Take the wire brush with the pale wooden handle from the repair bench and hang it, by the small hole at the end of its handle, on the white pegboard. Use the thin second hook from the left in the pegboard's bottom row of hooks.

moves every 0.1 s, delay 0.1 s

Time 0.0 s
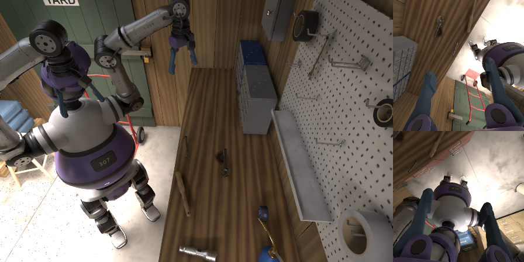C546 R410607382501600500425501434100e340591369 L485607443500600500425500434100e415591443

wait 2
L501500501
L502501502
L504502503
L506502505501500499500e504502496
L507502506e505502494
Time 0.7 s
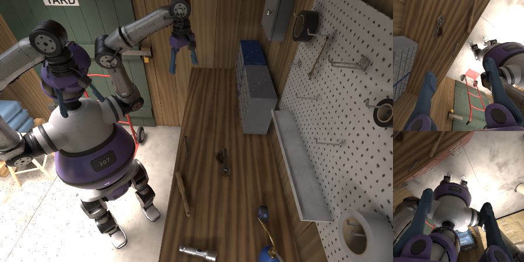C546 R410607382501600500425501434100e340591369 L487608444500600500425500434100e416591443

L508502507501501499500e506502495
L509503509501500499500e507502495
L510503511502500498500e508503494
L511503513502501498500e508503494
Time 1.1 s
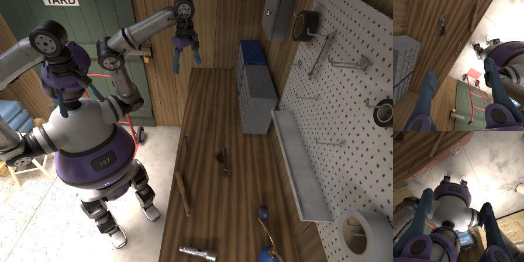C546 R410607382501600500425501434100e340591369 L490609448502600501424502434100e419592441

L512504514503501498500e510504493
L513504515504500498500e511505492
L513503516504500498500e512505491
L512502518504501497500e512506490
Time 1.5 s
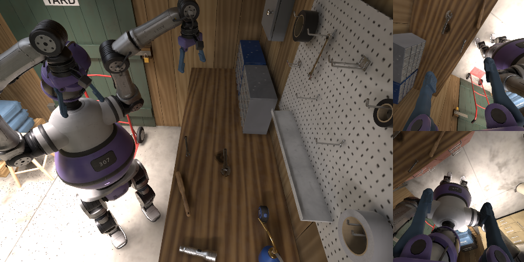C546 R410607382501600500425501434100e340591369 L496611455505600507424508435100e424594437

L512502521505501497500e512507490
L511501522507501497500e514508490
L511500523508502497500e514509489
L510498524509502497500e515510488
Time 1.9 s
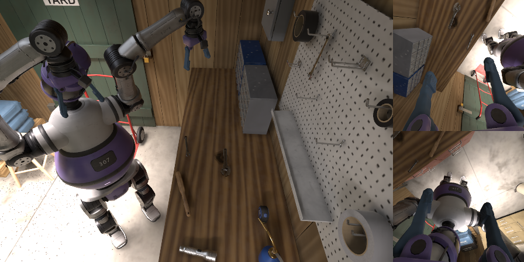C546 R410607382501600500425501434100e340591369 L501611463509599514423516438100e430597433

L509496525510502497500e515511488
L507494525511502497500e515512487
L505492524512502497500e516514486
L503489524514503497500e516515486
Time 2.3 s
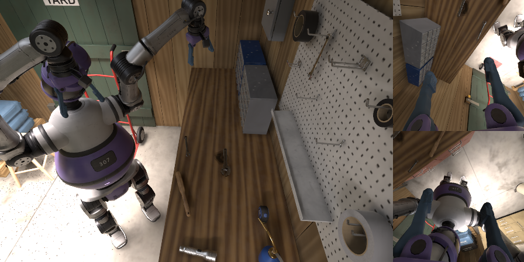C546 R410607382501600500425501434100e340591369 L504609475515595529423529444100e437602428

L501486523516503498500e516517487
L498483522517503499500e517518487
L496479519519503500500e517519486
L494476515520503500500e517520485
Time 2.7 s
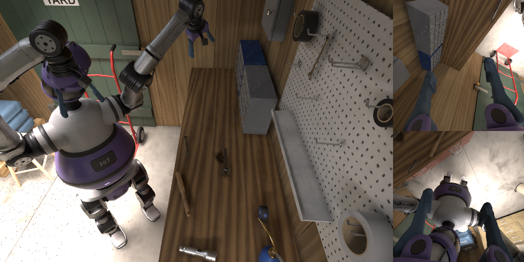C546 R410607382501600500425501434100e340591369 L504601485519583553421545459100e445609422

L492472511522503501500e517522486
L489469505523503503500e517524487
L487467499525503504500e517526487
L485464493526502505500e516529487
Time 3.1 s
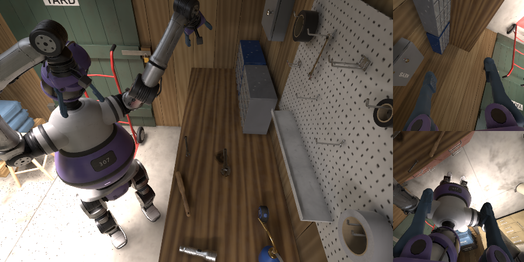C546 R410607382501600500425501434100e340591369 L499588488520561577417553480100e452620416

L482463487528500507500e518529489
L480462481529497509500e519532491
L477462474531493510500e521534493
L475463467533488511500e524537497
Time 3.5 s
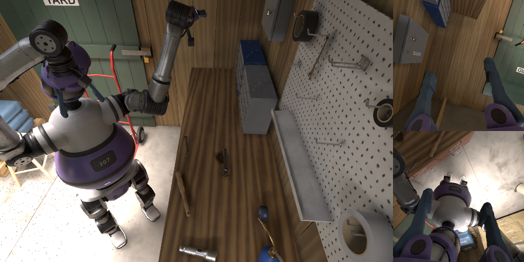C546 R410607382501600500425501434100e340591369 L490571480511524596411546499100e460633412

L472466459534482512500e528540503
L470470451534476512500e532542510
L470476445534469511500e536542519
L470483446532464510500e540543532
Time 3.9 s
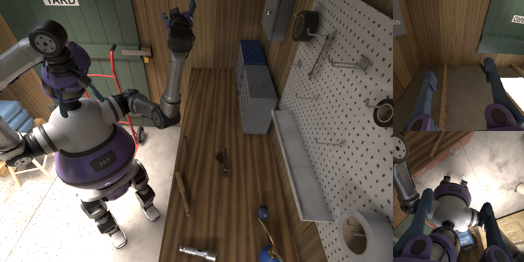C546 R410607382501600500425501434100e340591369 L477558459478473594406532487100e473651416

L472491454527461509500e540536541
L474497467520461506500e537524548
L475500479513463504500e532516552
L476502485509464502500e527510554
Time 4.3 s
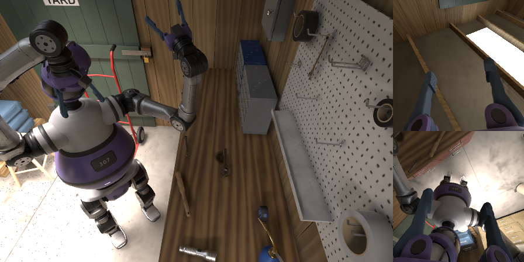C546 R410608382501600500425501434100e340591369 L468555443443445561418531452100e488663435

L478504487506464501500e523506559
L481508483503463502500e518506559
L485511477501461502500e513503560
L490516469499459501500e508504561
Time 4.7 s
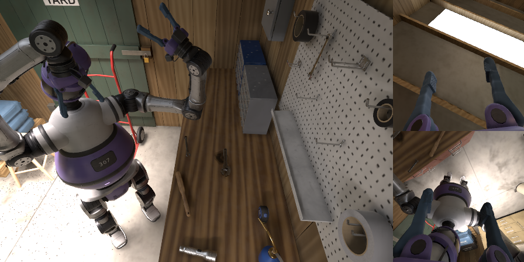C546 R410607382501600500425501434100e340591369 L459558435423439519453533418100e496665460

L496521463496456500500e504502560
L503526461494455498500e499501558
L510530462493456495500e495500553
L516535464494457492500e491500550
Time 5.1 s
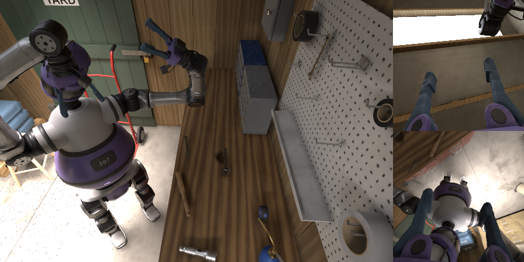C546 R410607382501600500425501434100e340590369 L458568419426438472514527405100e496667485

L522539465495458491500e489500547
L528547463499459490500e487501544
L536563455506460492500e485502540
L540580449515466500500e487505530
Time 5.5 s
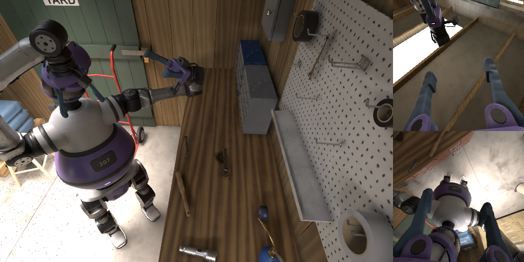C546 R410607382501600500425501434100e340591369 L469587402449445434571517432100e491667504

L537589447522476513500e494506516
L529591449526485525500
L522590453527491535500
L516587460525494542500
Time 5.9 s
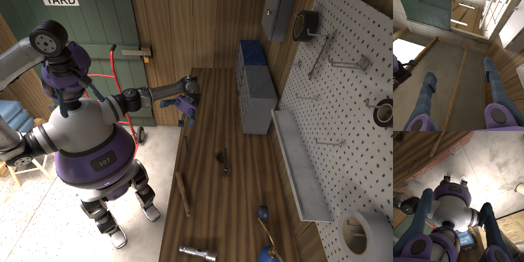C546 R410607382501600500425501434100e340591369 L484626380486466407578554469100e490671506

L511584467524494546500e506510484
L508581475523493548500e505507485
L507576483521490548500e505507485
L505571490520487546500e505506486
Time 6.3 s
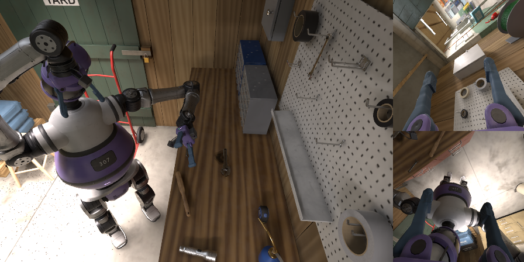C546 R410607382501600500425501434100e340590369 L490666366511504401515599505100e492676500

L503565496518485544500e504506486
L501559502517484540500e503505488
L500556507517483537500e503503490
L498551511516482534500
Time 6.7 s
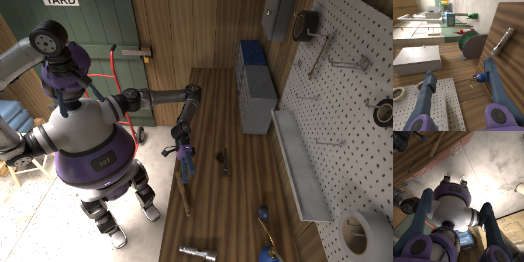C546 R410607382501600500425501434100e340591369 L491690366520535408458587524100e493678494

L497545514516481531500
L495542516516481528500
L494538518515481525500e502500493
L492534519514482522500
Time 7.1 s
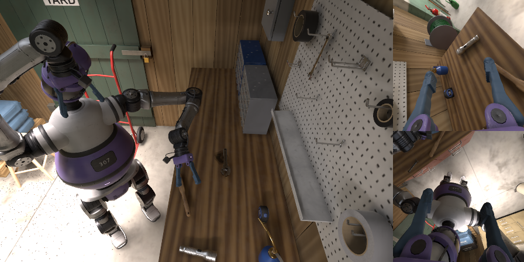C546 R410607382501600500425501434100e340591369 L488712373520567428415548521100e494680491

L491529520514483519500
L491527520514483517500
L491523520513484515500
L490520519513485513500e502499494
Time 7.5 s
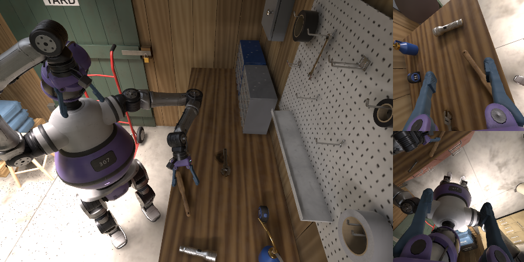C546 R410607382501600500425501434100e340591369 L485723381516583446403523506100e494681488

L491517519512486511500e501499493
L492514518511488510500e501499496
L492512516510489508500
L493510514509490507500
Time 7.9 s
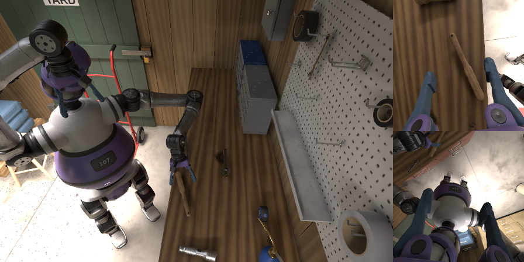C546 R410607382501600500425501434100e340591369 L481731390510593466401506486100e495681486

L493508513508492506500
L494506511507493504500
L495505509506495503500
L497504507504496502500
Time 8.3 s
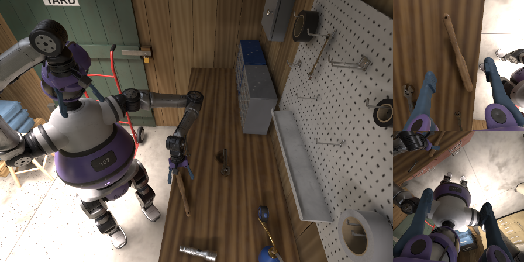C546 R410607382501600500425501434100e340591369 L478734394507597476403501477100e495681485

L498502505503497502500
L499501503
hold
hold
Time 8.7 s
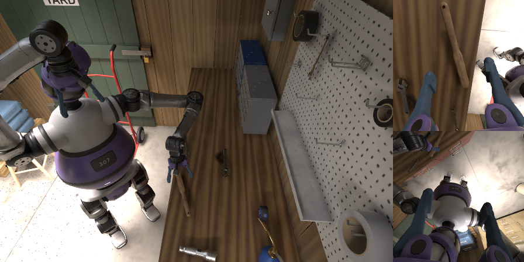C546 R410607382501600500425501434100e340591369 L477735396506598480404500473100e495682485

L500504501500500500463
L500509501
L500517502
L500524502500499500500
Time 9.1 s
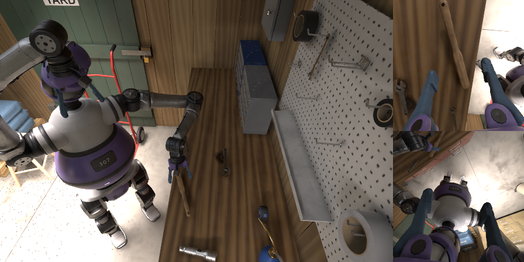C546 R410607382501600500425501434100e340591369 L477739397505598480404500473066e495683485

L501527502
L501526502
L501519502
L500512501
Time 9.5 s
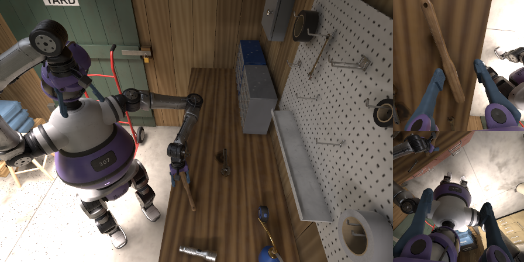C546 R410607382501600500425501434100e340591369 L478749397506598480404500472063e494687486

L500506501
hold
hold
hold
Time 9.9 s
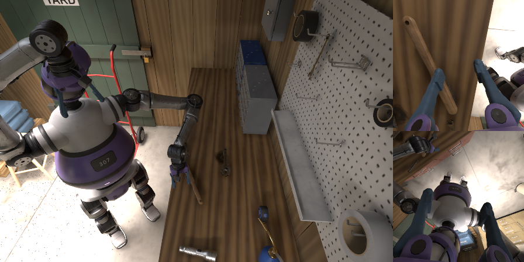C546 R410607382501600500425501434100e340591369 L478751398506598480404500472063e494687486

L502500502
L505500506500499500500
L509500511500497500500
L512500515500497500500e498492515
L513501517500497500500e498490517
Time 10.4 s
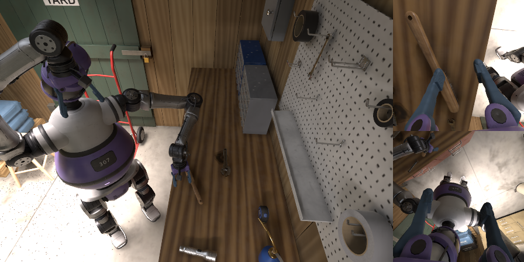C546 R410607382501600500425501434100e340591369 L481751401506598480405500470063e493685491

L513501516500497500500
L510500512500497500500
L507500508
L503500504
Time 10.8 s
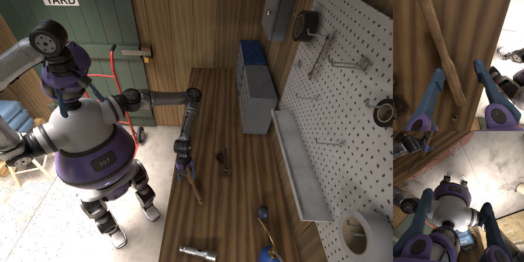C546 R410607382501600500425501434100e340591369 L486751407507598480406500466063e492683497

hold
hold
L502500502
L504500505500499500500
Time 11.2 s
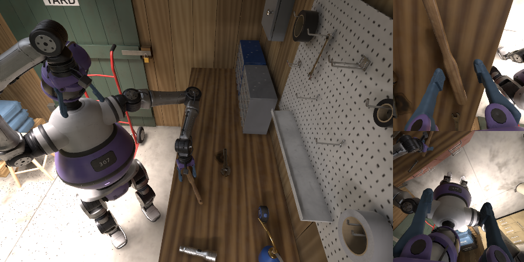C546 R410607382501600500425501434100e340591369 L486751408507598480406500466063e492683497

L506500508
L507500510
L507500509
L505500507500499500500
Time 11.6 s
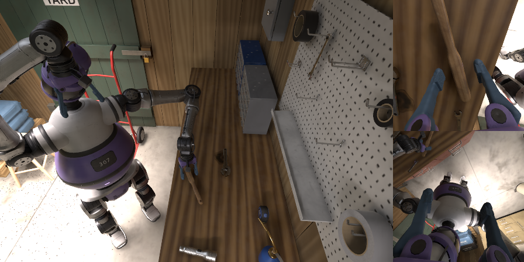C546 R410607382501600500425501434100e340591369 L489751412507598480406500465063e491681501

hold
hold
hold
L500504500
L500508501
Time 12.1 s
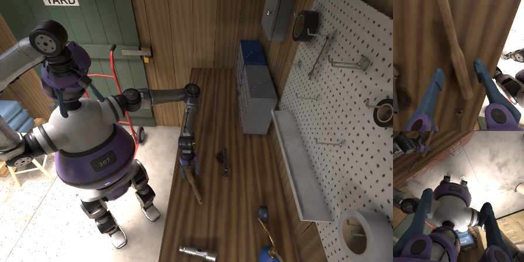C546 R410607382501600500425501434100e340591369 L490751413508598480407500464063e490681502

L500515501
L500519501
L500517501
L501511501
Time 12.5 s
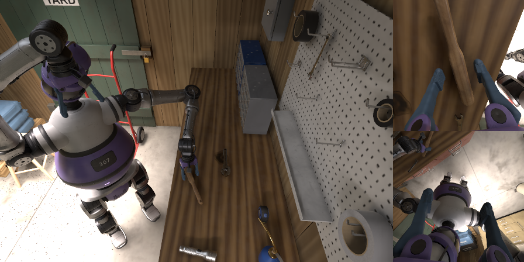C546 R410607382501600500425501434100e340591369 L490758413507598480407500464063e490683501

L500505501
hold
L500500500
L501500500500500500460
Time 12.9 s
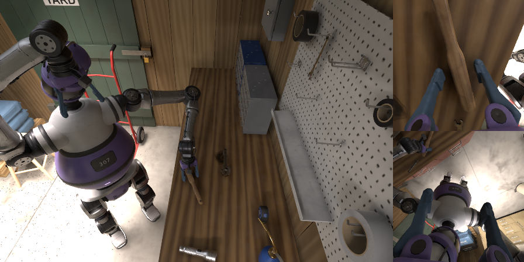C546 R410607382501600500425501434100e340591369 L490760413508598480407500464063e490684501

L500500500500500500460
L500500500500500500460
hold
L500500500500500500460
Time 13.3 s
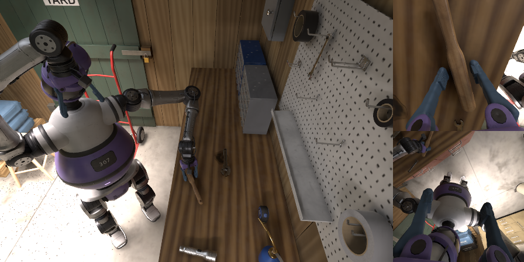C546 R410607382501600500425501434100e340591369 L490760413508598480407500464026e490684501

L500500500500500500474
L500499500
L500493500
L500484500
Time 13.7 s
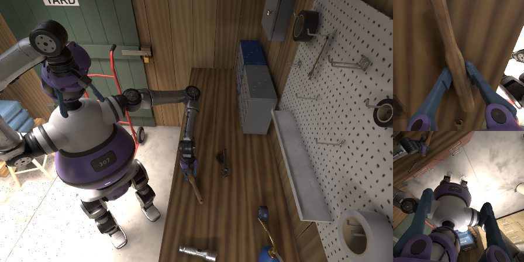C546 R410607382501600500425501434100e340591369 L490759413508598480407500464026e490683501

L500473500
L500463500
L500459500
L500461500
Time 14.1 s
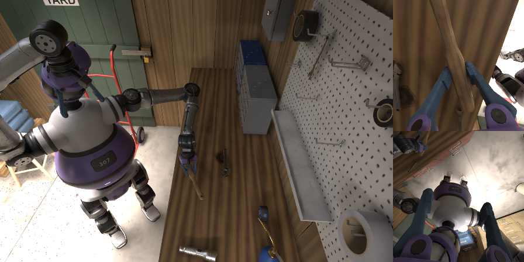C546 R410607382501600500425501434100e340591369 L490744413508598480407500464026e490679504

L500470499
L500480499
L500490500
hold
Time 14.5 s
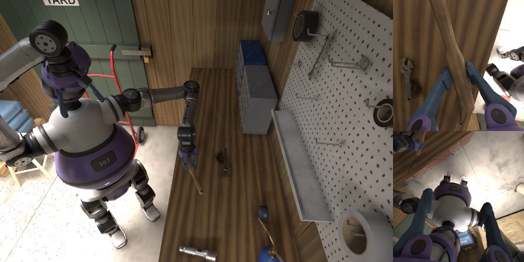C546 R410607382501600500425501434100e340591369 L490735413508598480407500464026e490677504

hold
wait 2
L503494501500498499500
L508485502500497498500
L515472505500494496500
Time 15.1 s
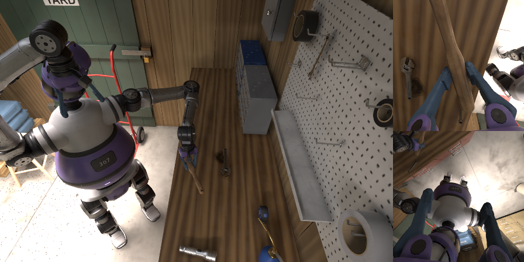C546 R410607382501600500425501434100e340591369 L491733414509598481407501463026e490676505

L522460507499492494500
L526451508499490493500e499485505
L528447509499488492500
L530444509498488492500
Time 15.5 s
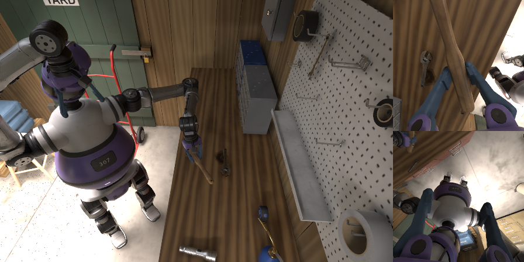C546 R410607382501600500425501434100e340591369 L501715417520596481413508451026e489671507

L530444509498488492500
L530444509497489491500
L530444509497489491500
L530444510497488491500
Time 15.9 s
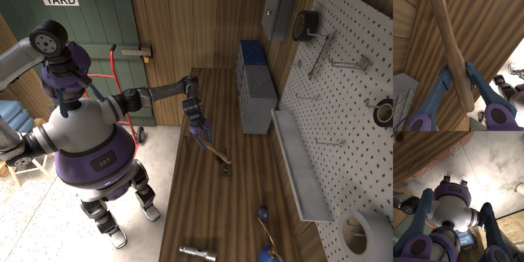C546 R410607382501600500425501434100e340591369 L514690421535592482425516436026e490667505

L530444509497488491500
L530444509496489491500e504486488
L530444509495490491500
L529444510495490491500
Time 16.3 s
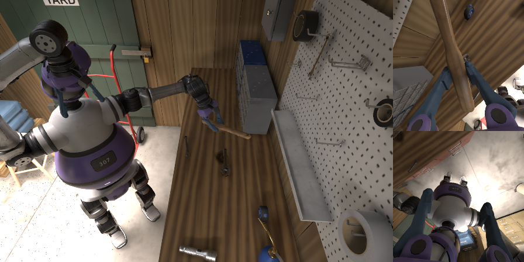C546 R410607382501600500425501434100e340591369 L527665425549586484440521423026e492661500

L529444510495489491500
L530447508495490491500
L530451507495491491500
L529463506496493493500
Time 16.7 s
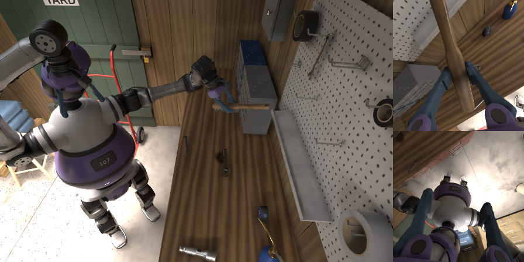C546 R410607382501600500425501434100e340591369 L542639430562577487456520412026e494654491

L529476503497495495500
L530490500e500493492
L529500498500499498500e500496495
L526504498500500498500
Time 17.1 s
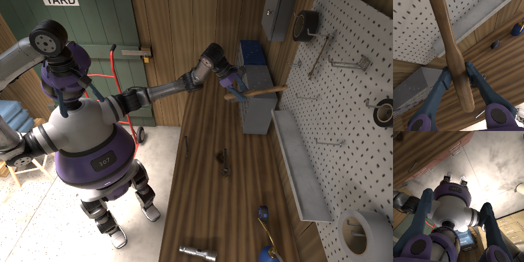C546 R410607382501600500425501434100e340591369 L553632431566574488461520410026e494650487

L523505498
L517503498
L510502498
hold
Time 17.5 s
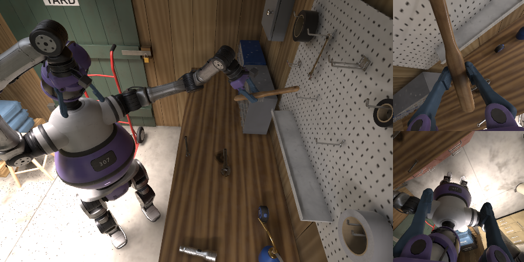C546 R410607382501600500425501434100e340591369 L562634430567573488461520410026e494650485

hold
hold
hold
hold
L500501501
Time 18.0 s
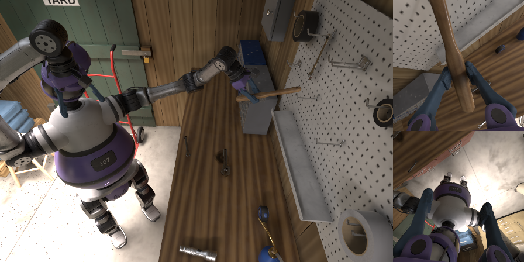C546 R410607382501600500425501434100e340591369 L562634430567573488461520410026e494650485

L499502502
L498504502
L498505502
L500506502
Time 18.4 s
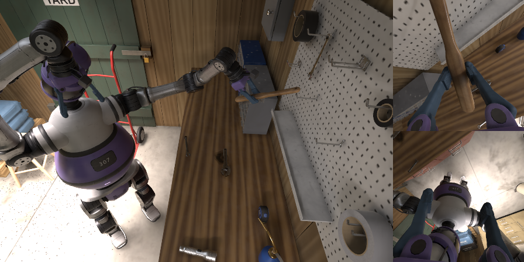C546 R410607382501600500425501434100e340591369 L562636431567573488462520410026e494652486

L502507501
L503507500
L503506500
L502504500
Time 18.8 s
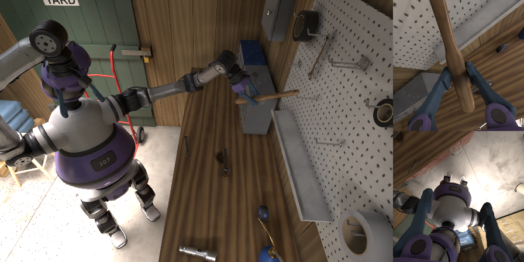C546 R410607382501600500425501434100e340591369 L563639431567573488462520410026e494653487

L502503500
L501502500
hold
hold
